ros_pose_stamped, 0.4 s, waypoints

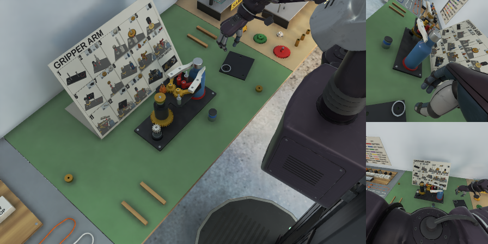R 442 -389 129, 0 1 -100, 52 85 1, 26, tips 13 20 105, 20 58 106, 5 59 105, -8 33 56, -18 33 50. Base. Camera 71 415 1022, 31 -43 -85, -82 -58 0
pose: {position: {x: 0.4419, y: -0.3887, z: 0.1294}, orientation: {x: -0.269, y: -0.963, z: -0.004, w: 0.003}}
gripper: {position: 0.0257}
thumb: {thumb_x: 0.0126, thumb_y: 0.0200, thumb_z: 0.1050}
index: {index_x: 0.0196, index_y: 0.0579, index_z: 0.1057}
middle: {middle_x: 0.0052, middle_y: 0.0586, middle_z: 0.1051}
ring: {ring_x: -0.0080, ring_y: 0.0335, ring_z: 0.0555}
little: {little_x: -0.0179, little_y: 0.0326, little_z: 0.0499}
base: {forward: 0.0000, left: 0.0000, turn_left: 0.000}

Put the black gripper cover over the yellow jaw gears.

pose: {position: {x: 0.4419, y: -0.3898, z: 0.0398}, orientation: {x: -0.252, y: -0.968, z: -0.001, w: 0.000}}
gripper: {position: 0.0258}
thumb: {thumb_x: 0.0128, thumb_y: 0.0201, thumb_z: 0.1050}
middle: {middle_x: 0.0052, middle_y: 0.0584, middle_z: 0.1051}
ring: {ring_x: -0.0080, ring_y: 0.0335, ring_z: 0.0557}
little: {little_x: -0.0177, little_y: 0.0326, little_z: 0.0499}
base: {forward: 0.0001, left: 0.0002, turn_left: 0.000}
